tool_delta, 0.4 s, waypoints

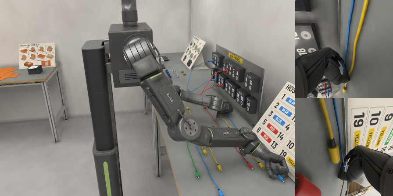R 484 685 783, 11 68 -73, 99 -7 8, 5, tips 13 26 90, 15 51 92, 6 37 62, -8 34 55, -17 33 50. L 430 685 1371, -3 68 73, -99 6 -10, 7, tips 13 -24 91, 15 -51 92, 6 -37 63, -8 -34 55, -18 -33 50. Base. Camera 687, -2 38 92, 100 5 0

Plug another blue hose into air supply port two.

R501501501500500500495t501504498i501493497m500500498r500500499l500500499 L501499502500500500496t502498499i501506499m500500500r500500500l500500500 B500500500
